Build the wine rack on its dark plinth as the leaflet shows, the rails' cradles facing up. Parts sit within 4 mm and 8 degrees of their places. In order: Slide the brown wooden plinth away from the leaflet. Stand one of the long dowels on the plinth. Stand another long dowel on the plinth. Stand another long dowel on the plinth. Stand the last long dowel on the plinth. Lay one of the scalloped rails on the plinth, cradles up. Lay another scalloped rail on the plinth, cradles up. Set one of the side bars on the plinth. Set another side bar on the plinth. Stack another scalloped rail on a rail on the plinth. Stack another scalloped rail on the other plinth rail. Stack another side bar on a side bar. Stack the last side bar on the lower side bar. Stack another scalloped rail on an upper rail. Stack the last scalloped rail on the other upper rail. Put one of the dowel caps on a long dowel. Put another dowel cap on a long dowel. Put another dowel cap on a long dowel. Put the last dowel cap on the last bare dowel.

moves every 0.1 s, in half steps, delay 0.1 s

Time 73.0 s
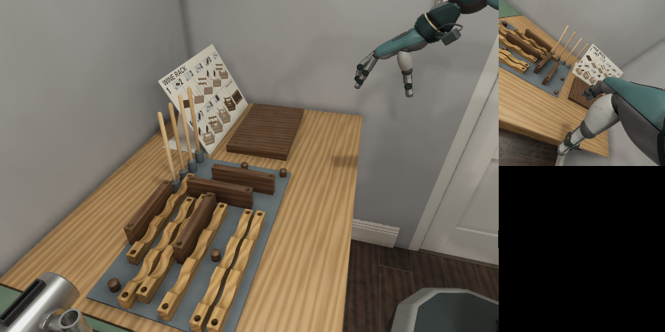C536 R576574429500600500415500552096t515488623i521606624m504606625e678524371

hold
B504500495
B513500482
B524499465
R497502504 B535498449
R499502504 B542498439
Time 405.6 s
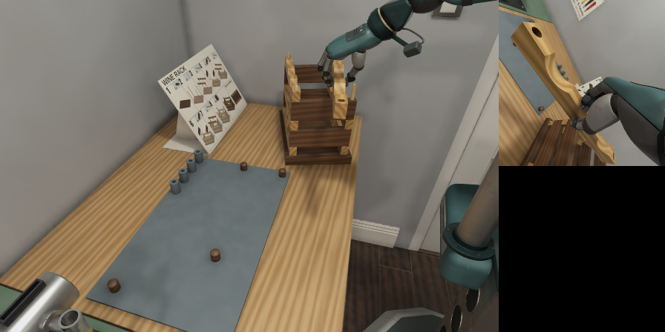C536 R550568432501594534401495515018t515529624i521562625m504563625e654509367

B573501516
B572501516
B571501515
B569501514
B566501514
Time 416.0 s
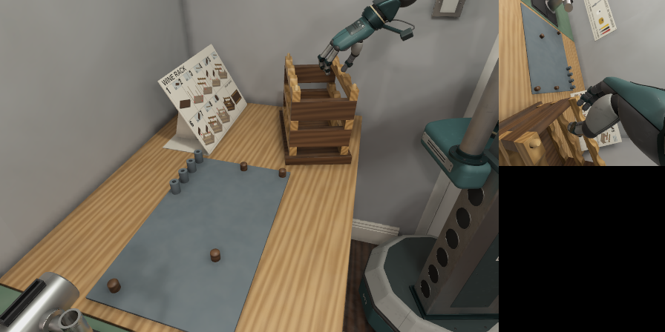C536 R555577466487594531404496472039t515520624i521574626m504574625e676509451

R416542457483510495500
R414544455480512497500
R412548452480512497500
R418558455482512497500
R425570458482514497500
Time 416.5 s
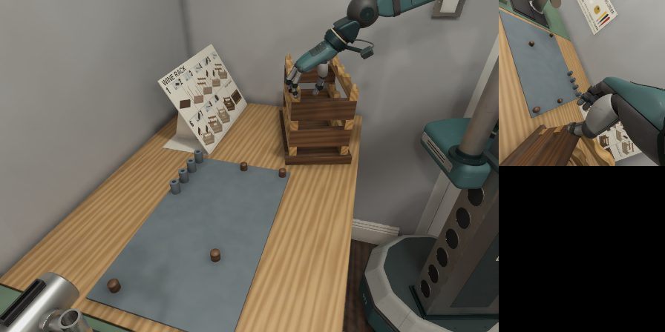C536 R530591453495599514401497484041t515519624i521575626m504575625e646517452

R440582467484514498500
R453592475488512498500
R470602483490510498500
R485606490492508499500
R495608495494508499500
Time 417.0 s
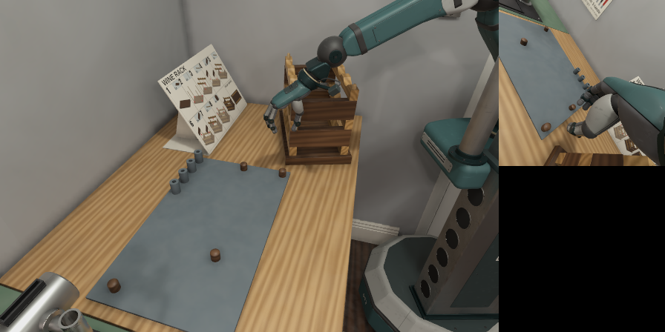C536 R519614447499600504400499494041t515519624i521575626m504575625e631526450

R500606500496506499500
R502590502496506499500
R500566500
R500536500
hold
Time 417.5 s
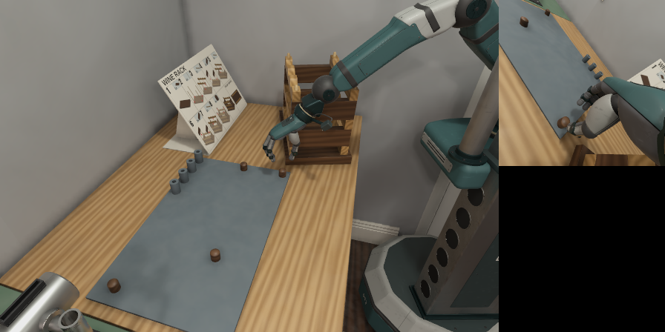C536 R519637446500600500400500499041t515519624i521575626m504575625e622534450

hold
R502498500
R502502500500502500500
R502516500
R502534502
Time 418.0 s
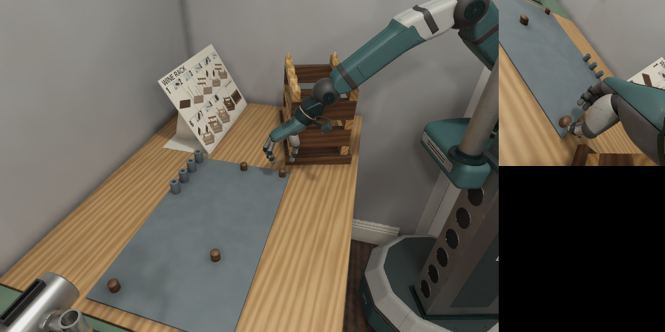C536 R519638446500600500400500500041t515519624i521575626m504575625e621535450

R500540502500500500500
R500538500
R502536500
R502532500
R500518500
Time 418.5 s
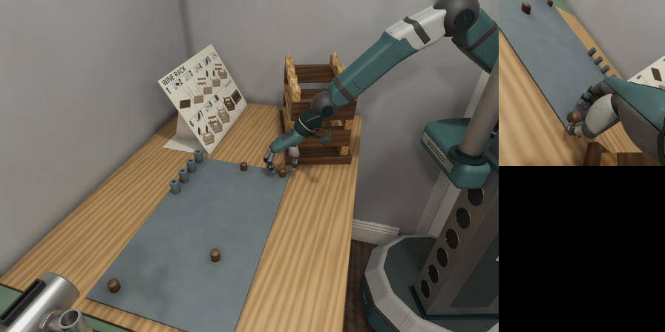C536 R519649447500600500400500500041t515519624i521575626m504575625e616540451

R500506500
hold
Rt500506500i500494500m500495500
hold
Ri500494500m500495500
Rt500505500i500494500m500495500
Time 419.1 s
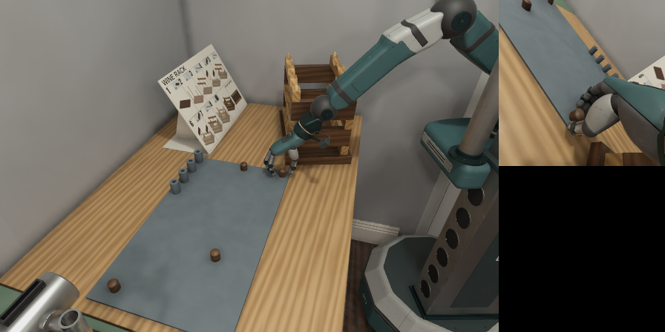C536 R519650447500600500400500500033t516523624i521570626m504571625e616541451

Ri500494500m500495500
Rt500504500i500494500m500495500
Rt499505500i500494500m500495500
Ri500494500m500495500
Rt500499500i500499499m500495500
